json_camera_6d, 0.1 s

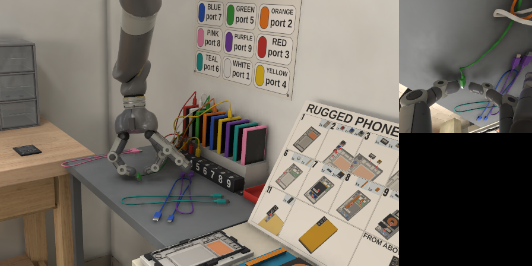R -156 108 1196, 8 100 6, 100 -8 -4, 17, tips 0 -24 159, 30 125 157, 0 16 160, -30 125 157. Base. Camera 473, 4 -96 -29
{"arm": {"position": [-0.156, 0.108, 1.196], "rotation": [0.036, -0.063, 0.997, 0.996, -0.077, -0.041], "gripper": 0.017, "thumb": [0.000, -0.024, 0.159], "index": [0.030, 0.125, 0.157], "middle": [0.000, 0.016, 0.160], "ring": [-0.030, 0.125, 0.157]}, "base": [0.000, 0.000, 0.000]}

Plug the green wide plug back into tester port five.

{"arm": {"position": [-0.162, 0.111, 1.195], "rotation": [0.035, -0.063, 0.997, 0.996, -0.077, -0.040], "gripper": 0.014, "thumb": [0.000, -0.020, 0.158], "index": [0.030, 0.125, 0.157], "middle": [0.000, 0.016, 0.160], "ring": [-0.030, 0.124, 0.157]}, "base": [0.000, 0.000, 0.000]}
